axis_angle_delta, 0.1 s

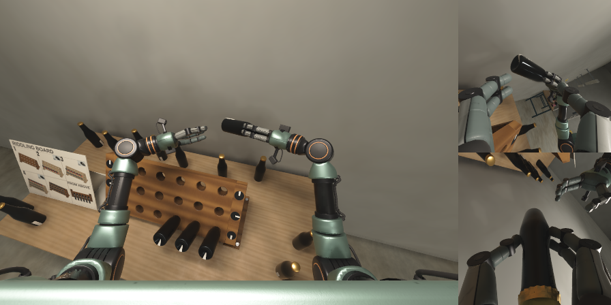R 574 -76 430, 60 77 -22, -52 58 63, 41, tips 0 -29 145, 12 29 146, -12 28 146. L 559 97 433, 37 -93 -1, -51 -22 83, 74, tips 0 46 145, 12 -45 147, -12 -45 147. Base. Head 0 52. Camera 130 0 862, 62 0 -78, 0 -100 0

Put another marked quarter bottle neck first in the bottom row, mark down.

right position: 0.9 2.1 3.3; rotation: 0.58 -0.81 0.03 8.8; gripper: 2.6; thumb: 0.0 3.2 -1.3; index: 0.0 -2.7 -0.9; middle: 0.0 -2.5 -0.9
left position: 2.0 -1.9 2.7; rotation: -0.56 0.80 0.19 16.9; gripper: 7.4; thumb: 0.0 0.0 0.0; index: 0.0 0.0 0.0; middle: 0.0 -0.1 0.0
base: 0.0 0.0 0.0
head: -0.1 0.0
